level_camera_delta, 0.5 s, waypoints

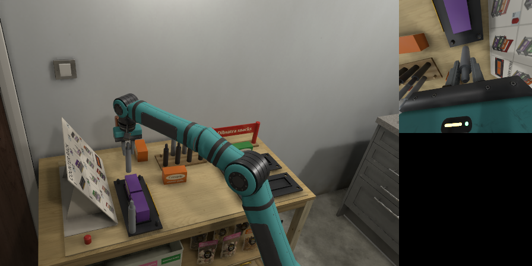R -227 823 1115, 1 100 0, -92 0 -38, 24. Camera 985, 5 53 85, 100 -10 0

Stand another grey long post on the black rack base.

R465503453500500500493
